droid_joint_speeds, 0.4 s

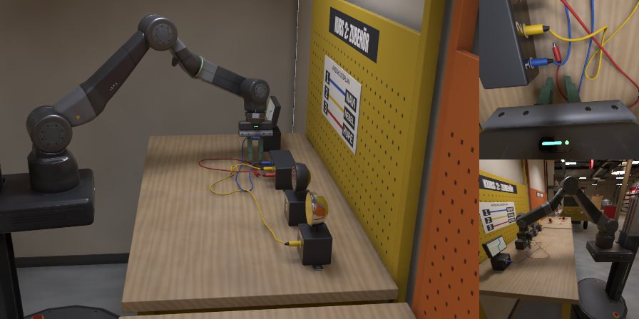R joints -13 59 57 -9 67 115, 705 48 48, -2 -16 -99, -99 14 0, 22. Torso joints 475. Base. Camera 252 -1690 744, 21 91 -37, 98 -22 1

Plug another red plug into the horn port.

[0.12, 0.07, -0.01, 0.35, -0.19, 0.07, 0.80, 0.000, 0.000, 0.000, 0.000]
